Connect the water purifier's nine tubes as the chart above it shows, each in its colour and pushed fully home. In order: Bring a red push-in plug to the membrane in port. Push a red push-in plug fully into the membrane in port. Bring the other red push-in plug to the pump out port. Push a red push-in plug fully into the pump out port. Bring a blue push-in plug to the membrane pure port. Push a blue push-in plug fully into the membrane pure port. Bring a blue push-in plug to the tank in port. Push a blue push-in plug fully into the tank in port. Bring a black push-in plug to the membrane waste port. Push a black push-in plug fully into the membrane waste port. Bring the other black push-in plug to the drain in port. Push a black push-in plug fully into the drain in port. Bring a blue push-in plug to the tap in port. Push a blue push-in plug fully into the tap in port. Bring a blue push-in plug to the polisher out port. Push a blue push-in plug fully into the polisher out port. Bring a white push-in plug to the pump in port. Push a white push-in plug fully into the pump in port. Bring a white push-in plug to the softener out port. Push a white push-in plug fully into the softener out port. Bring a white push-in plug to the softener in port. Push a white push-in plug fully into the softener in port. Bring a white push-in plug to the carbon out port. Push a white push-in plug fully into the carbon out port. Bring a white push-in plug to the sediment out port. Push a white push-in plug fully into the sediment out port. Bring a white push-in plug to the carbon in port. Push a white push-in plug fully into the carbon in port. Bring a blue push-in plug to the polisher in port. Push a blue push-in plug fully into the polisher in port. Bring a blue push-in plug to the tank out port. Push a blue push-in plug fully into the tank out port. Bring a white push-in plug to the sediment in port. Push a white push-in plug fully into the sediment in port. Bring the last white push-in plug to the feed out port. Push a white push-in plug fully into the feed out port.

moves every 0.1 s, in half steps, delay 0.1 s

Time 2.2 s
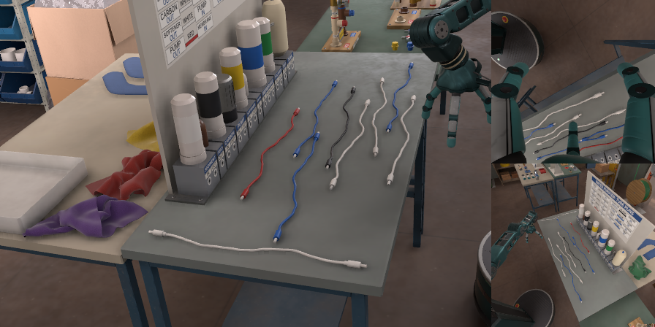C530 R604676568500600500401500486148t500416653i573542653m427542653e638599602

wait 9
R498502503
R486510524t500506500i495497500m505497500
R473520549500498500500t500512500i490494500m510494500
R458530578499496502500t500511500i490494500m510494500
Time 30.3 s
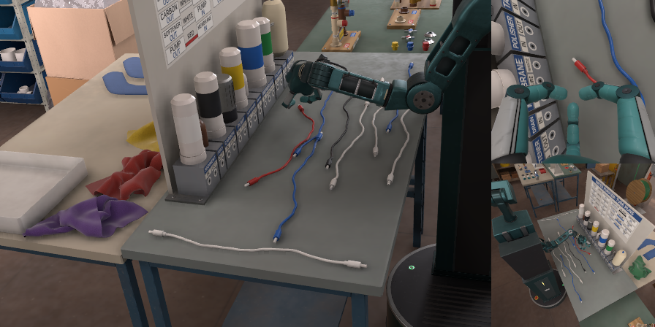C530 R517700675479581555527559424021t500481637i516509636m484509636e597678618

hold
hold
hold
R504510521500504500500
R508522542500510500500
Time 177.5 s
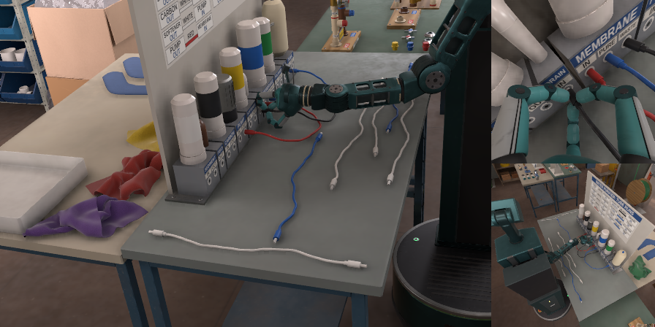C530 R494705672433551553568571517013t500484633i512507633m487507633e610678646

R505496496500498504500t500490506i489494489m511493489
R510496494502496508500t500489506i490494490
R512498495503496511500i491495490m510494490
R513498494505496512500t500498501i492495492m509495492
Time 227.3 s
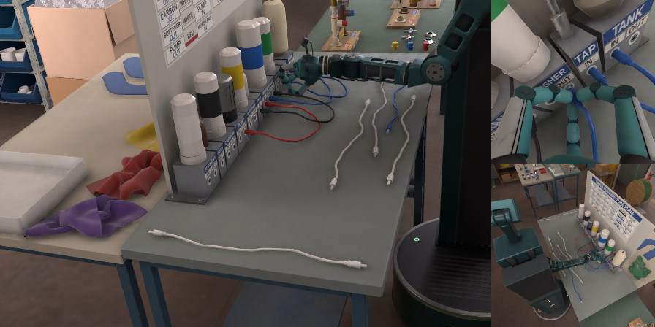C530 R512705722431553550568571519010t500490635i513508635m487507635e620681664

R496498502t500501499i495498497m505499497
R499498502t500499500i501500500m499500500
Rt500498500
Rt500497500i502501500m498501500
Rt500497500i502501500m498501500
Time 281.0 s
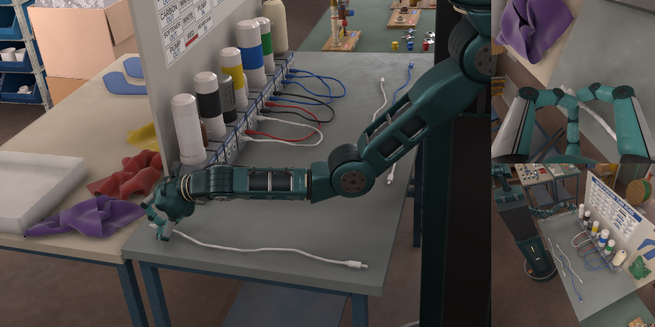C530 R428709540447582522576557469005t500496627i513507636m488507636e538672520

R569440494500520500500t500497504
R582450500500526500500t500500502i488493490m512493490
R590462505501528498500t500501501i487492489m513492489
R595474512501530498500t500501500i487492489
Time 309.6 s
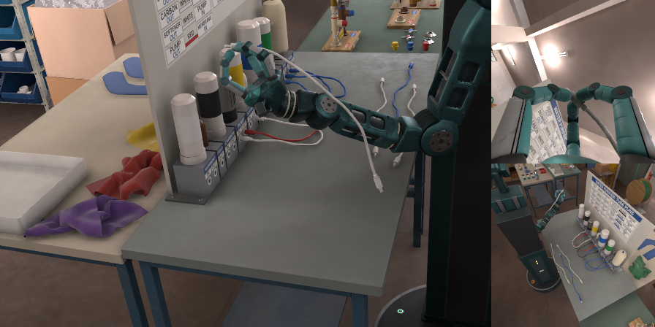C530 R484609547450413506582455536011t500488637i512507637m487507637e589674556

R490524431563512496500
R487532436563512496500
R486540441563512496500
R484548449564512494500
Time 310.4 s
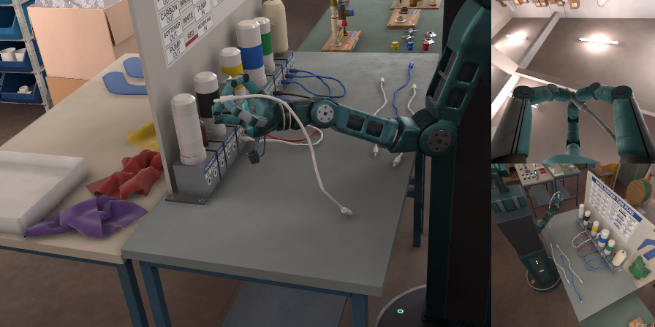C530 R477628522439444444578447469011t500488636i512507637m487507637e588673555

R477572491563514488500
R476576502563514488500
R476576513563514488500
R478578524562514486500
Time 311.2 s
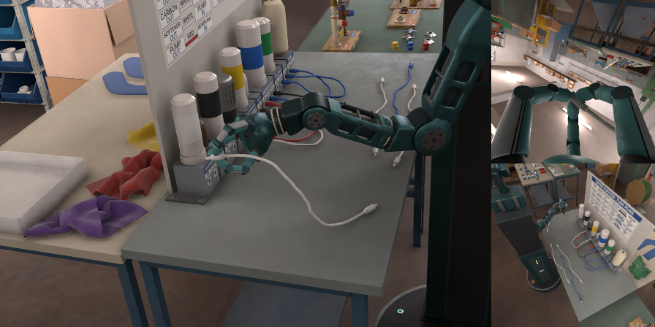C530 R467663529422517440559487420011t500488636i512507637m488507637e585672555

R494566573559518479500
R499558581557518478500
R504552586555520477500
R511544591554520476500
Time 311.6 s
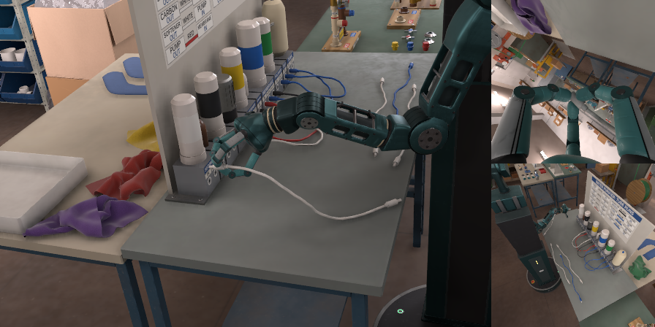C530 R466677546421551465548515414011t500488636i512507637m488507637e583672556

R516538594553520473500
R523528595551520472500
R527520595549522473500
R532514596546522474500
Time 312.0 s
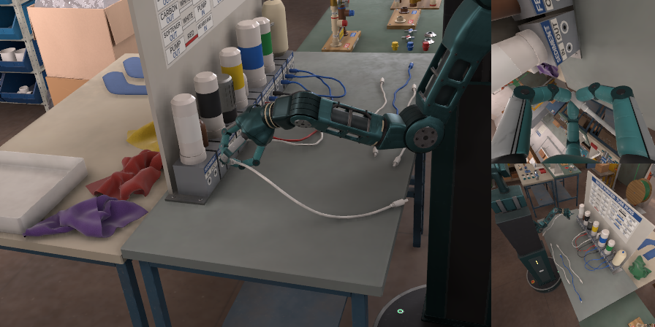C530 R470685565429570495542537417010t500488636i512507637m488507637e581671556

R535506593544522473500
R543498593543524470500
R546494590541526471500
R549496585532528470500
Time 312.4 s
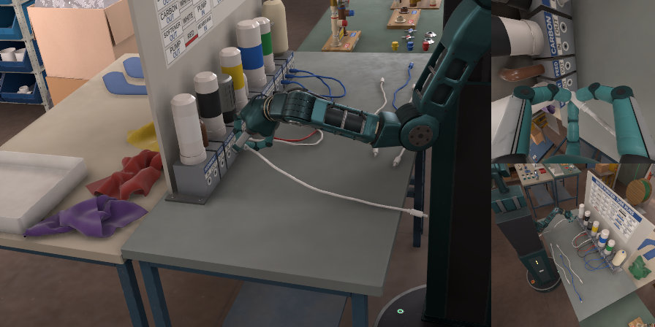C530 R479686589450579535538556427010t500488636i512507637m488507637e579670557

R550502576522532471500
R545510562509530477500
R533514543499524486500
R519510523498514492500
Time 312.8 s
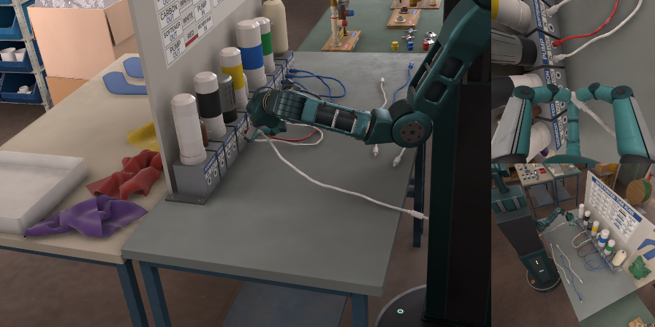C530 R490688604474581553533559426010t500488636i512507637m488507637e575668559

hold
hold
hold
R492518502500492500500t500509495i477487475
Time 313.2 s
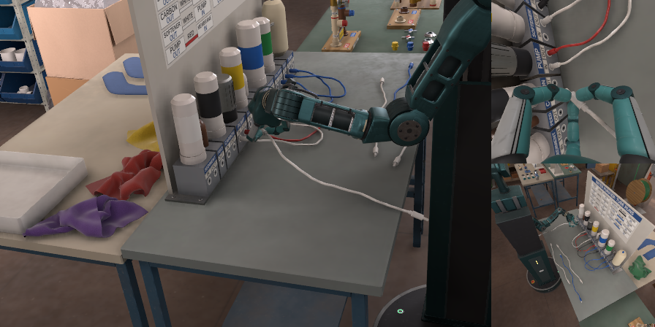C530 R492688606478582553532558425010t500488636i512507637m488507637e574668560

R484538507500482500500
R477558512500472500500
R474572512499468502500
R477574512499470502500
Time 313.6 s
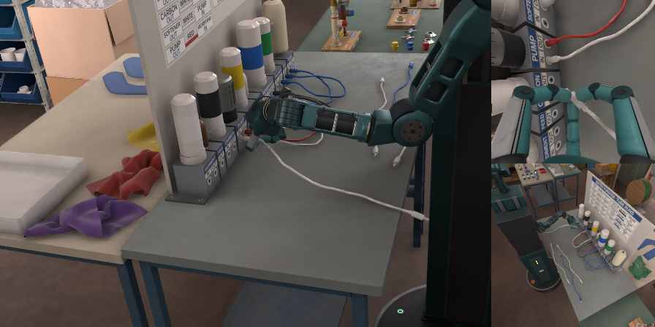C530 R488695607472582551540558429010t500488636i512507637m488507637e576669561

R482568508499476502500
R488552505499484502500
R493538503500492500500
R497532501500496500500
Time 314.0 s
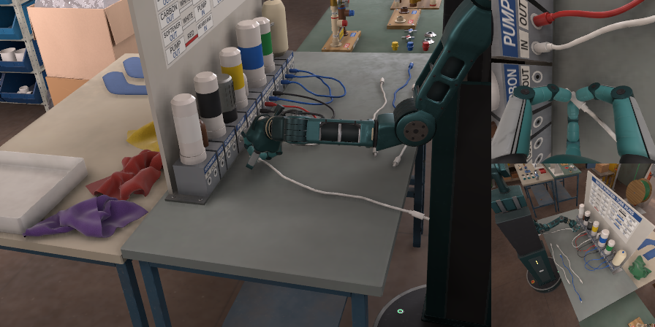C530 R484710609464582544552557437010t500488636i512507637m487507637e579670563

R497528501
R500516500499498502500
hold
hold
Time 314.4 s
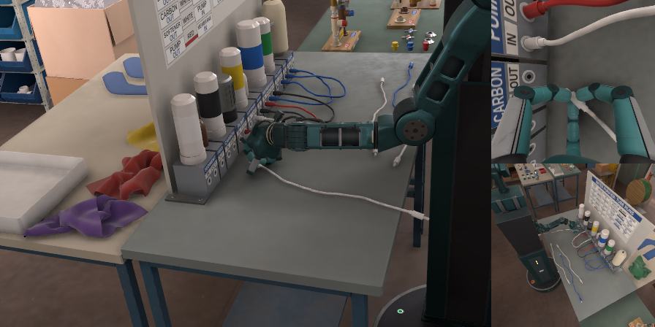C530 R483714609462582543553558438010t500488636i512507637m488507637e579670563

R498502499500500500500
hold
hold
R500502500
R500500500
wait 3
Rt500508494m523487474
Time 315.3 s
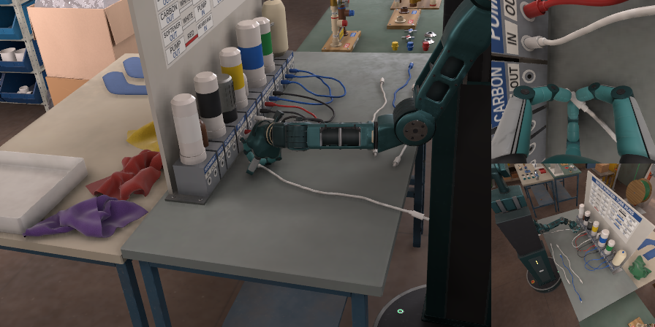C530 R483714609462582543553558438010t500488636i512507637m487507637e579670563

Rt500503495i482490477m519489476
Rt500501495i483490478m518490477
Rt500500496i484491479m517490478
Rt500500498m517490480
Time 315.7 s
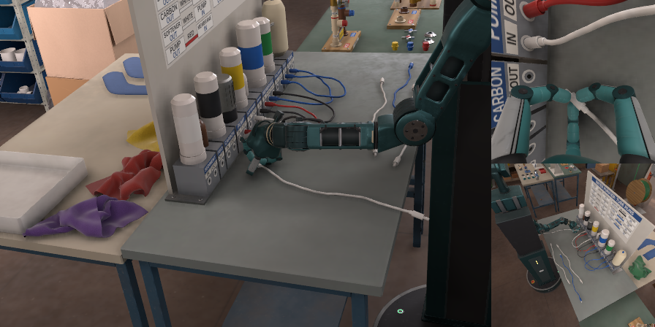C530 R483714609462582543553558438011t500487633i512507634m487507634e579670563

Rt500499500i484491483m516491482
Rt500498502i485491484m516491483
Rt500498503i485492486m515491485
Rt500497504i486492487m515491486
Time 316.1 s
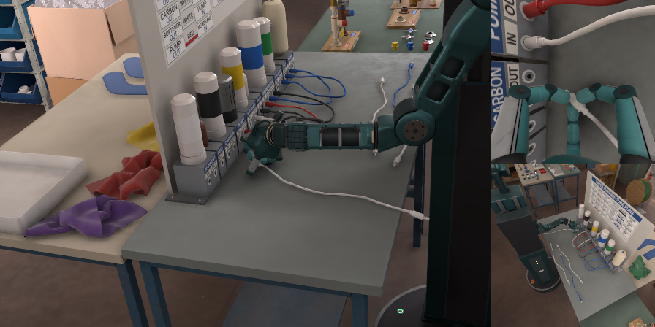C530 R483714609462582543553558438012t500485632i512507632m488507632e579670563

Rt500497504i486492489m514492488
Rt500497504i487492490m514492489
Rm513492490
Rt500498503i488493492
Ri489493492m512493491
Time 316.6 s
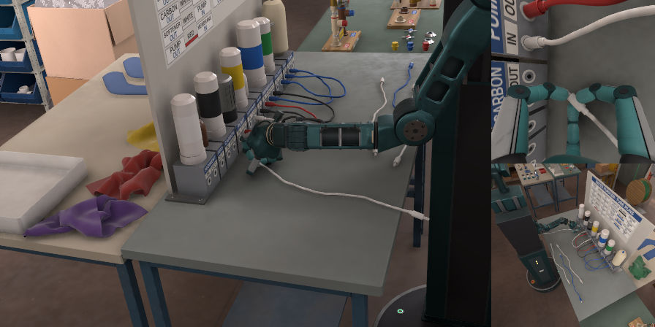C530 R483714609462582543553558438014t500482636i512507632m488507633e579670563

Ri489494493m512493492
Ri490494494m511494493
Rm510494493
Ri491495495m510494494
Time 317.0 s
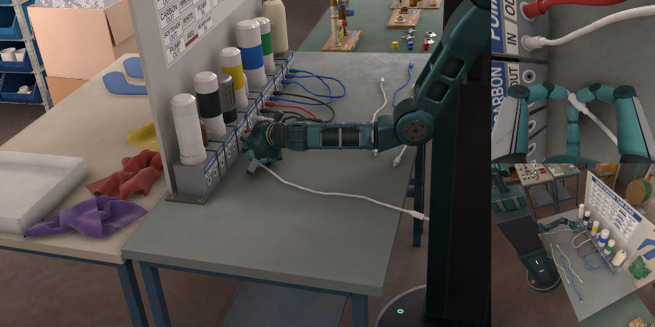C530 R483714609462582543553558438015t500481638i512507633m488507634e579670563

Rt500500499m509495494
Ri492496496m508495495
Rt500501498i493496496
Rt500501499i493496497m507496496
Ri494497497m506496496
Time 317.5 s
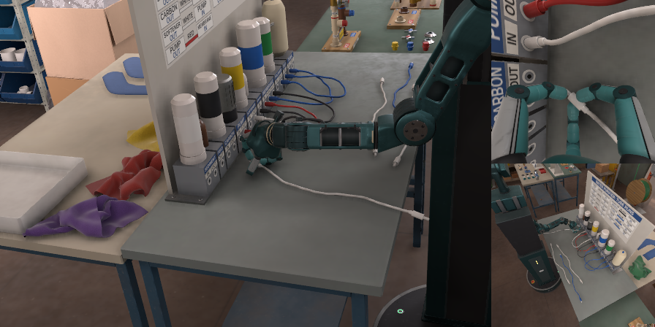C530 R483714609462582543553558438015t500481637i513507634m488507634e579670563

Ri495497497m506497496
Ri495497497m505497496
Ri496498498m504498497
Rt500498500i498499498m502499497
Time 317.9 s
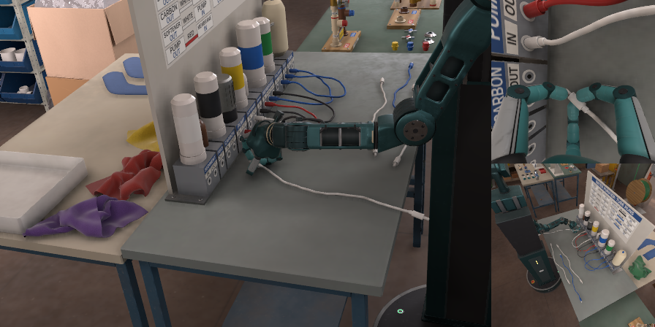C530 R483714609462582543553558438015t500482636i513507635m487507635e579670563

Ri499500499m502499498
Ri500500499m501499498
Ri501500499m500500499
Ri501501500m499500500
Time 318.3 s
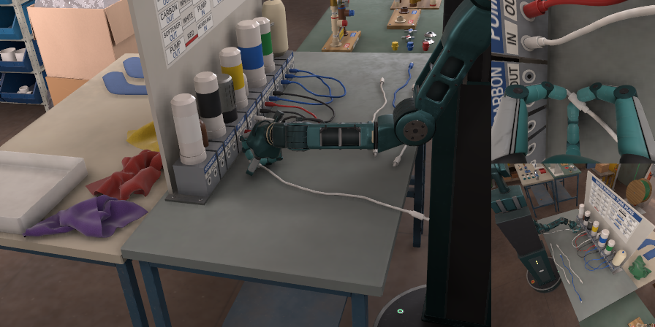C530 R483714609462582543553558438018t500480636i514508635m487508634e579670563

Ri501501500
Ri502501500m499501501
Ri502501501m498501501
Ri502501501m497501502
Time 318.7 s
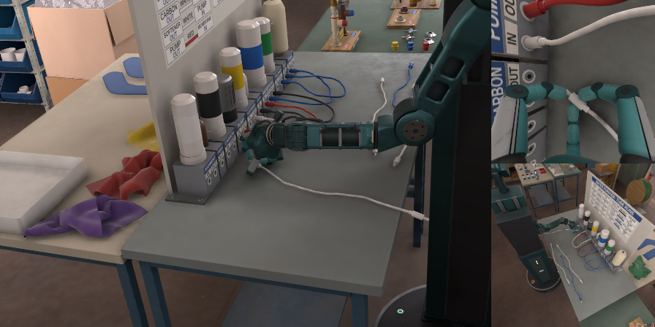C530 R483714609462582543553558438020t500480636i515509635m486508634e579670563

hold
Ri502501501
Ri502501501
hold
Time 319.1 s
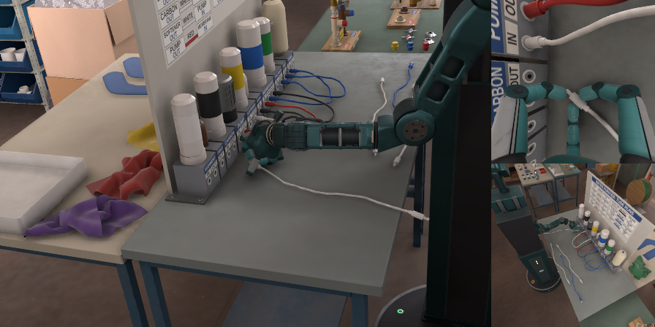C530 R483714609462582543553558438022t500480636i516509635m483510636e579670563

Ri502501502
hold
hold
R502500497500496500500
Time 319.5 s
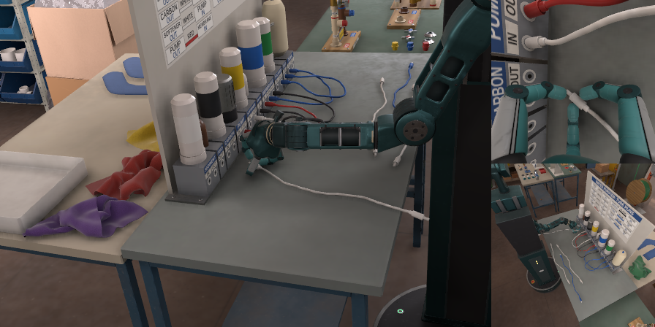C530 R483714609462582543553558438023t500480636i517510636m483510636e579670563

R504498493501492498500
R504502493501492498500
R504510493
R503510495i500500499
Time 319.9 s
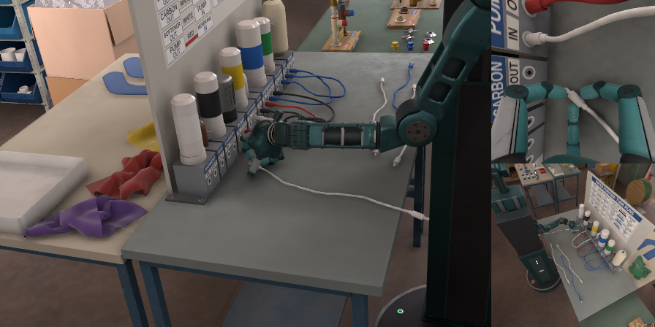C530 R484714608461582542556557440024t500480636i518510637m483510636e581671563

R502510497i500500499
Rm499501501
Ri500500501m498501501
Rt500502500m500500501
Rt500505500i497498501m503498501
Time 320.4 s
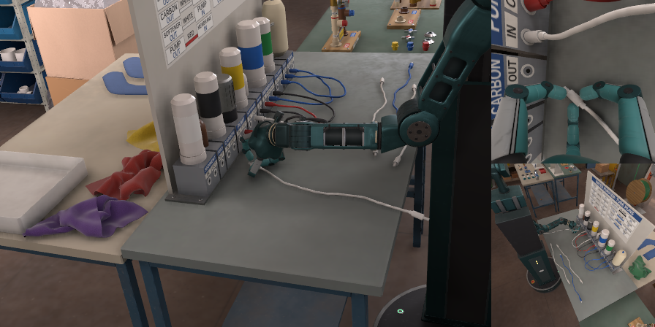C530 R484714608461582542556557441023t500480636i517510636m484509636e581671563

Rt500505500i496498500
Rt500505500i496498500m504498500
Rt500504500i496498500m504498500
Rt500500499i499500499m501499499
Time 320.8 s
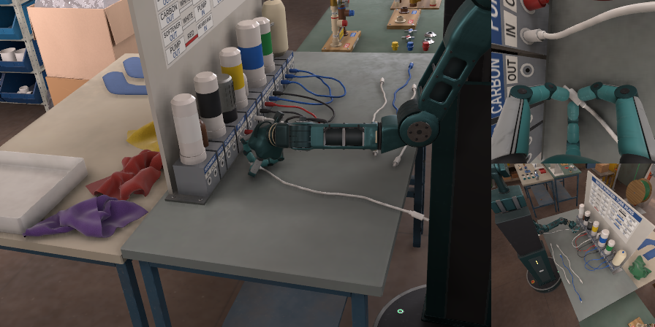C530 R484714607461582542556557440015t500485636i514508636m487508636e581671563

Rt500505496i491495493m510494493
Rt500511491i482490485m518490484
Rt500515488i477487479m523487478
R502508501500500500500t500511492
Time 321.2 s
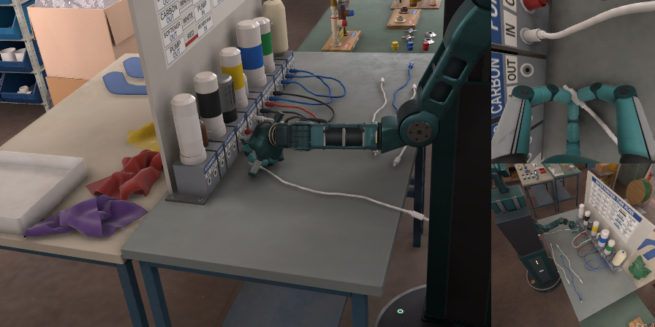C530 R484714607461582542556557441010t500490633i514508636m488507636e581671563

Rt500503501i479488481m521488481
R500494500t500497505i482490484m518490483
R500474500t500495506i485491487m515491486
R497458501t500493508i487493490m513493489
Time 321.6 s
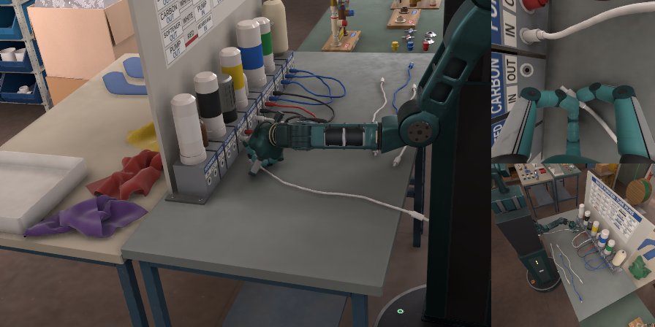C530 R484714607461582542557557440002t500500624i513507635m489507636e581671563

R500456500t500493508i489493492m511494491
R502470501t500493507i489494492
hold
Rt500496504
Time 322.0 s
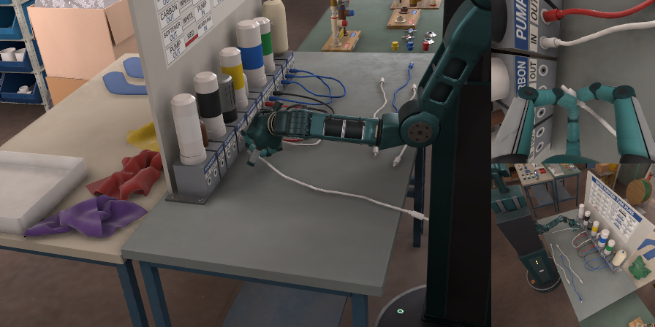C530 R484706607461582542556557441005t500496628i513507636m488507637e582671563

Rt500499503i487493490m513493489
Rt500501502i486492488m514492488
R502492520506496506500t500502501i485492487m514492487
R506482545513490513500t500501501
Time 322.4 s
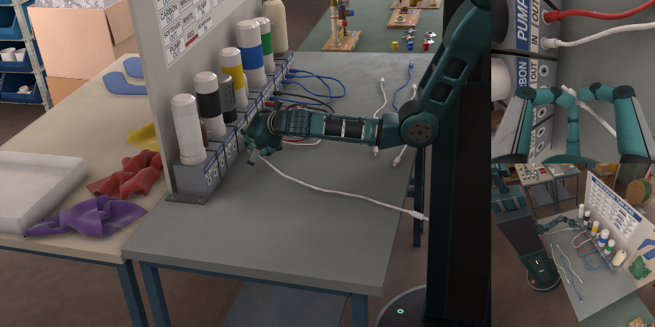C530 R484706608461582542556557440007t500494629i513508636m488507637e582671563

R511476576523484520500i486492488
R514476597530478525500
R517486580525478517500
R515494546516484507500
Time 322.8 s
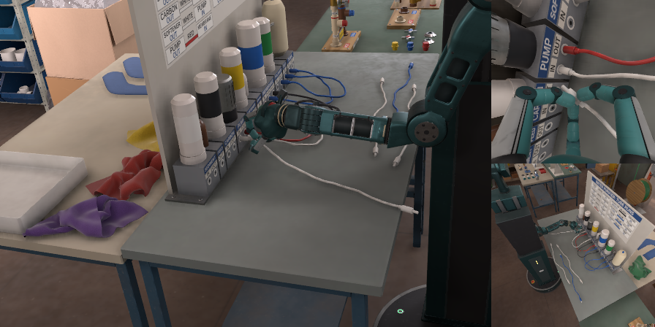C530 R485701622446569548554572456007t500494628i513508636m488507637e589673566

R511496528512488503500
R511496525509490501500t500500502
R510496527509490501500
R510492529511490502500m514492488
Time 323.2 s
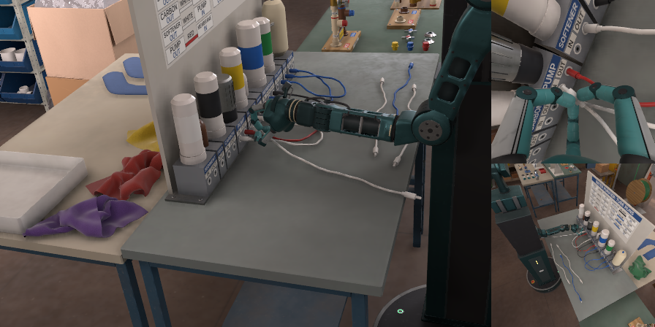C530 R488700630439563548555578469006t500494628i513508636m488507637e592674569

R510492529511490502500
R512494526510490499500i487492489m513492488
R516496524511488493500t500499502
R521500524510488487500m513493489e507500509
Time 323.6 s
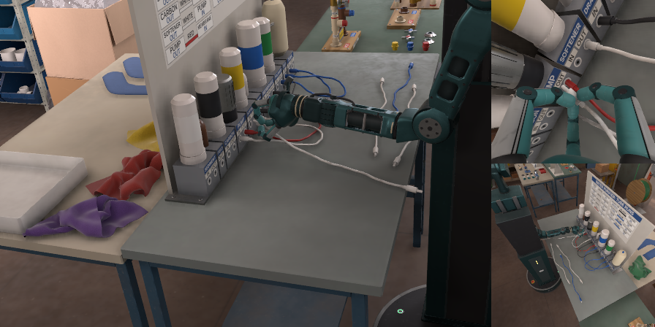C530 R490699636435559548557580480006t500494629i513508636m488507637e594674571

R522498525509490485500m512493489
R528502528510490483500i488493490
R525502536515490479500
R514526539522488471500
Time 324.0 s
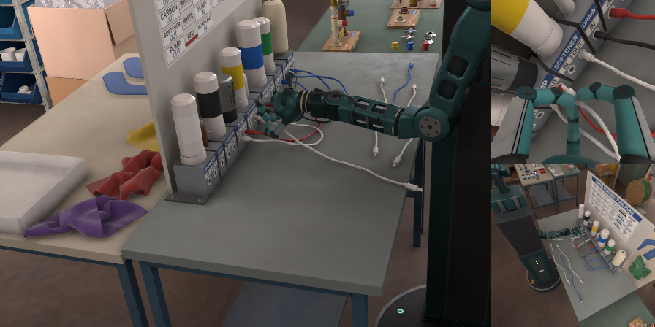C530 R494699641437561548565575490006t500494629i513508636m488507637e595674573

R495536536522490471500
R473536530513496482500
R467526520505500491500t500501502i486492489m514492489
R480514509
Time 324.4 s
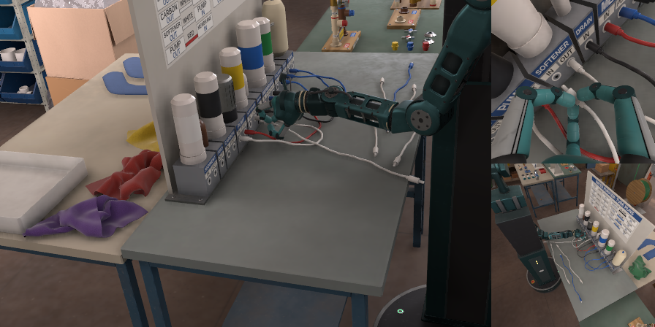C530 R494705649445565552578563504006t500494629i513508636m488507637e590672578

Ri485492489
hold
Rt500501502i486492490
Ri487492490m513492489
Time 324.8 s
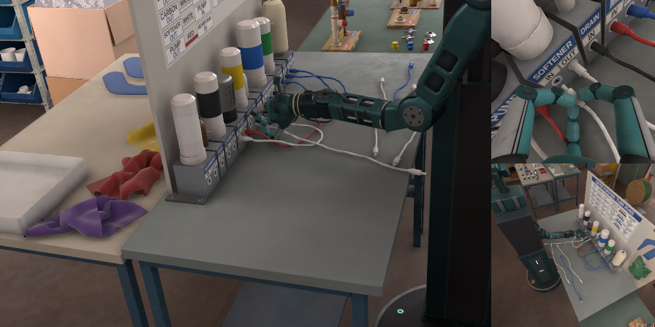C530 R491707650446566553579562504006t500494629i513508637m488507637e588671580

Rt500500503m513493490
Ri488493491m512493491
Rt500499503i489494492m511494492
Rt500498503i490494493m510494492
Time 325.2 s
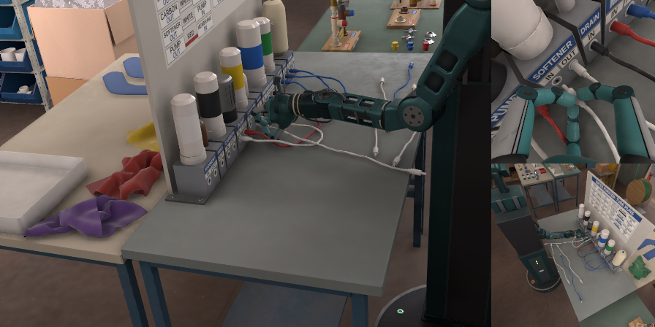C530 R491707650446566553579562504006t500494630i513507637m488507638e588671580

Rt500498504i491495494m509495494
Rt500497504i492496495m508496494
Ri494496495m506496495
R492500502500498500500t500497504i494497496m506497496
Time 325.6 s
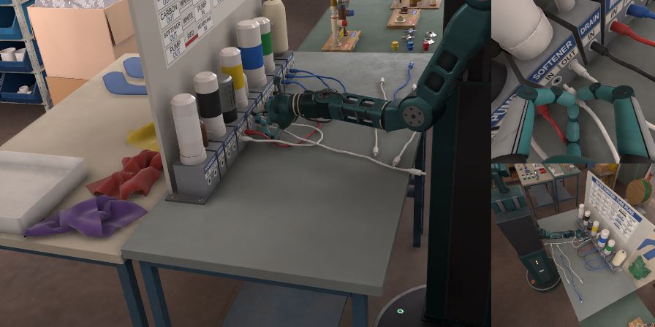C530 R491707650446566553579562504007t500494632i513508638m488507638e588671580

R480500507498494499500t500497503i495497496m505497496
R480500507498492499500i496497497m504498497
R485500505t500498502
R492500502
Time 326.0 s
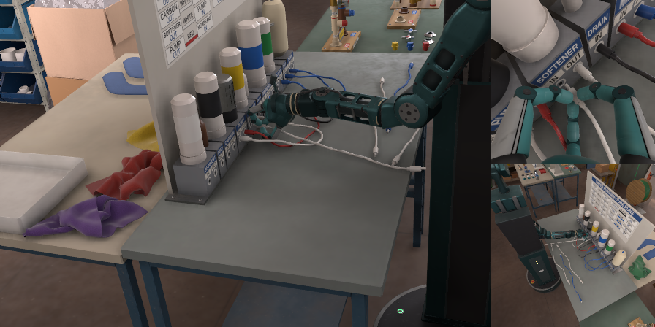C530 R489707650444566550579561506010t500490634i513508638m488507638e585669582

R493500500
R493500500
R492500502
R492500502
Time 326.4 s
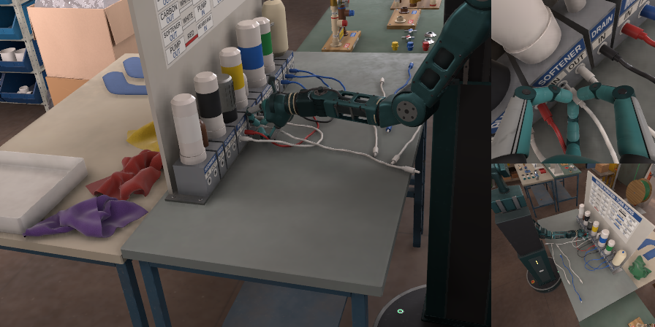C530 R488707651444566550579561507010t500490636i514508638m488507638e584668583

R493500503
hold
hold
R498500499
R503500499
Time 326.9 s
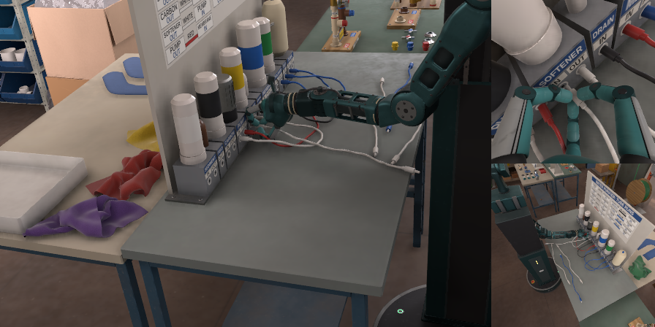C530 R487707651444566550579561507010t500490636i514508638m488507638e584668583

R504500498501496505500
R502498497503492511500
R502496497503488514500
R501496498504488516500
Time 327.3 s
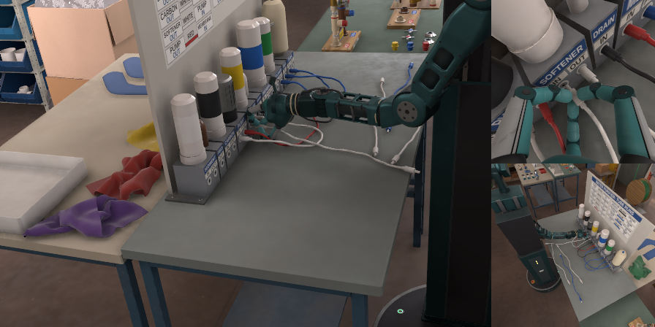C530 R488707650440564549576564510010t500489636i514508638m488507638e585669583

R500496500i496498498
hold
hold
R497500501
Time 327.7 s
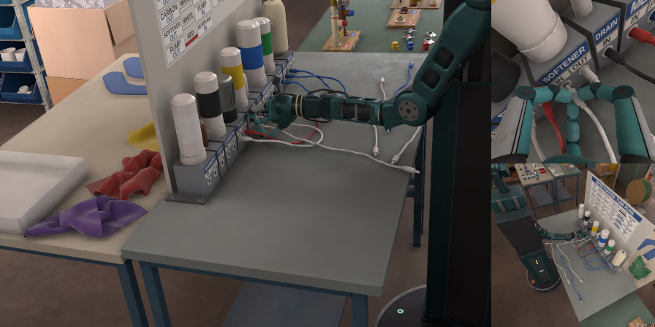C530 R487706650433558547571569515011t500489636i514508638m488507638e586669583

hold
R495500501t500499500m503498498
R495500501
R495500501
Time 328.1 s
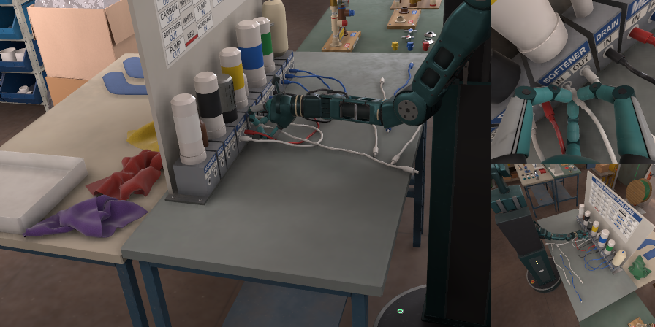C530 R487706650433558547571569515011t500489636i514508638m488507638e586669584

R495500501t500501500i495497497m505497497
Rt500499500i496498498m502499498
hold
Rt500499501i495497498m503498498
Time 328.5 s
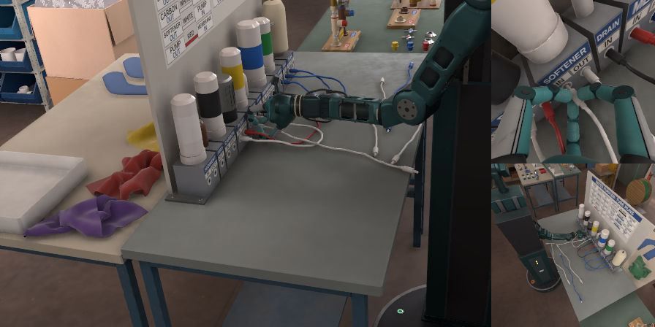C530 R487706651434558547571569515011t500489636i514508638m488507638e585668584

hold
R500500500i494497497m504498497
Rm505497497
R497502501i493496496
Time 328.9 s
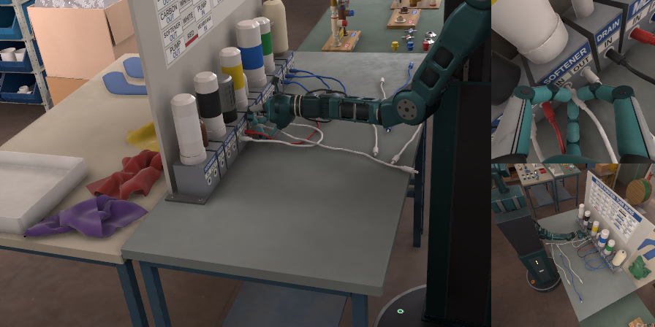C530 R487706651433558547571569515012t500488637i513508638m487507638e585668584

hold
Rt500500499i493496495m506497496
Ri492495495m506496496
Rm507496496
